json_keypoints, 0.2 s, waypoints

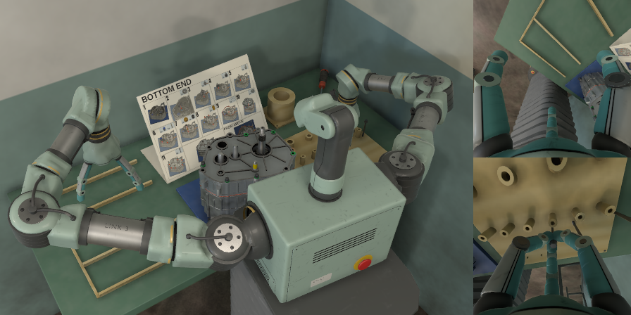R 516 -424 66, 0 -1 -100, -58 -82 0, 0, tips 0 -6 146, 8 4 146, -8 5 146. L 409 368 312, 0 0 -100, 98 -19 0, 142, tips 0 82 146, 71 -41 147, -71 -41 147. Base. Camera -555 472 1295, 64 -30 -70, -42 -91 0
{"right": {"points": [515.5, -422.9, 186.4, 521.7, -415.2, 66.3, 509.9, -431.9, 66.4], "thumb": [0.0, -6.3, 146.1], "index": [7.6, 4.4, 146.2], "middle": [-8.5, 4.6, 146.2]}, "left": {"points": [408.4, 368.6, 432.3, 488.3, 352.6, 312.6, 329.2, 383.7, 312.0], "thumb": [0.0, 81.7, 146.4], "index": [70.6, -40.9, 146.8], "middle": [-71.4, -41.3, 146.8]}, "base": [0.0, 0.0, 0.000]}

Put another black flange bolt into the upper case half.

{"right": {"points": [515.7, -422.9, 207.3, 521.7, -415.5, 87.3, 510.2, -431.8, 87.3], "thumb": [0.0, 0.7, 142.5], "index": [-2.5, -1.2, 140.5], "middle": [1.9, -0.7, 140.6]}, "left": {"thumb": [0.0, 81.7, 146.8], "index": [70.5, -40.8, 146.8], "middle": [-71.1, -40.8, 146.7]}, "base": [0.1, -0.1, 0.000]}
